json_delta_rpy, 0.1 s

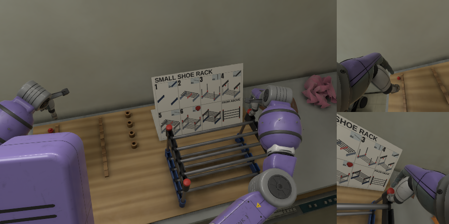R 535 -652 238, 2 1 -100, 92 -39 2, 12, tips 15 29 124, 15 68 126, 7 45 63, -10 43 56. L 692 99 251, 1 -4 -100, -94 -35 0, 22, tips 15 -21 124, 15 -73 126, 6 -44 74, -10 -40 65. Base. Camera 18 -150 982, 60 -19 -77, -26 -97 3

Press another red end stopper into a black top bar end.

{"right": {"position": {"x": 2.2, "y": 14.5, "z": 7.4}, "rotation": {"roll": -0.2, "pitch": 0.2, "yaw": 0.4}, "grip": 0.20, "middle": {"middle_x": 0.0, "middle_y": -1.0, "middle_z": 2.7}, "ring": {"ring_x": 0.0, "ring_y": -0.1, "ring_z": 1.7}}, "left": {"position": {"x": 9.4, "y": 9.0, "z": -17.2}, "rotation": {"roll": -2.9, "pitch": -1.0, "yaw": 0.2}, "grip": 0.22}}
